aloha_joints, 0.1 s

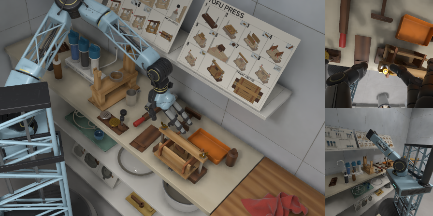R joints 39 53 -78 113 60 60 -4, 8 -613 175, -8 -10 -99, -74 -66 13, 60, tips 0 -43 176, 30 125 157, 0 40 178, -30 125 157. Torso joints 475. Camera -1097 -153 1422, 66 -27 -70, -30 -95 9
[0.679, 0.933, -1.367, 1.975, 1.051, 1.049, -0.077, 0.39, 0.000, -0.043, 0.176, 0.030, 0.125, 0.157, 0.000, 0.040, 0.178, -0.030, 0.125, 0.157, 0.475]

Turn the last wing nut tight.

[0.712, 0.884, -1.347, 2.008, 1.033, 1.034, -0.258, 0.39, 0.000, -0.043, 0.176, 0.030, 0.125, 0.157, 0.000, 0.040, 0.178, -0.030, 0.124, 0.157, 0.475]
